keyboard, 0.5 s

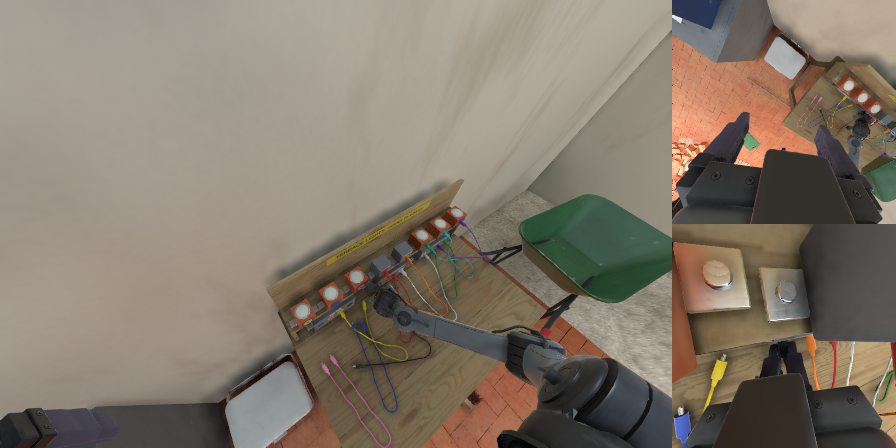R 186 902 356, 11 83 55, 76 -43 50, 12. L -265 303 -67, 0 100 1, 53 0 85, 94. Base. Camera 955, 0 79 62, 100 0 0

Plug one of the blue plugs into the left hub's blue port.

R> z13
